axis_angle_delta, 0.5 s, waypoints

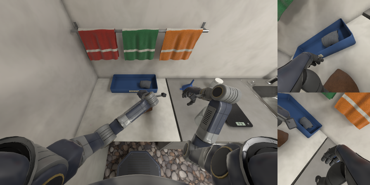R 435 -305 490, 0 0 -100, 99 14 0, 43, tips 15 18 124, 21 75 125, 4 76 125, -13 76 122, -28 78 109. L 523 -47 361, 8 2 -100, -96 -27 -8, 96, tips 15 11 123, 21 -104 125, 4 -105 125, -13 -106 121, -28 -102 103. Base. Head 0 52. Camera 109 -1 984, 62 0 -79, 0 -100 0

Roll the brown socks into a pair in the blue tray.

right position: 0.0 0.0 0.0; gripper: 4.2; thumb: 0.0 0.0 0.0; ring: 0.0 0.0 0.0; little: 0.0 0.0 0.0
left position: -0.8 -0.2 0.0; rotation: 0.25 -0.55 -0.80 1.9; thumb: 0.0 0.0 0.0; index: 0.0 0.0 0.0; middle: 0.0 0.0 0.0; ring: 0.0 0.0 0.0; little: 0.0 -0.2 0.0
